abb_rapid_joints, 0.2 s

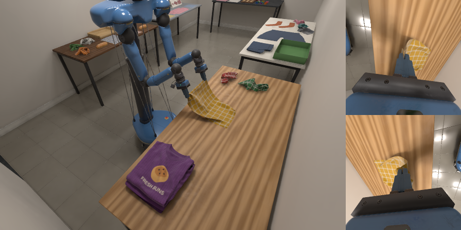R joints -11 10 118 -5 -103 -81, 540 -148 983, 43 0 -90, -90 1 -43, 2. L joints -12 11 117 -5 -102 -80, 543 134 982, 43 -1 -90, 90 0 43, 3. Torso joints 707. Base. Camera 1077 -1082 1798, -43 59 -68, 83 56 -4
T_ROB_R: MoveAbsJ [-10.6,9.9,117.7,-4.9,-102.8,-81.2], vmax, fine, tool0;
T_ROB_R: g_MoveTo 1.8;
T_ROB_L: MoveAbsJ [-12.3,10.6,116.6,-4.9,-102.5,-80.2], vmax, fine, tool0;
T_ROB_L: g_MoveTo 2.5;
Set_torso [706.7];
Set_base [0.0,0.0,0.0];

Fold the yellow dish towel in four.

T_ROB_R: MoveAbsJ [-10.6,10.1,117.4,-4.9,-102.7,-81.2], vmax, fine, tool0;
T_ROB_R: g_MoveTo 0.0;
T_ROB_L: MoveAbsJ [-12.2,10.8,116.3,-4.9,-102.4,-80.2], vmax, fine, tool0;
T_ROB_L: g_MoveTo 0.0;
Set_base [-54.3,-0.1,-0.1];
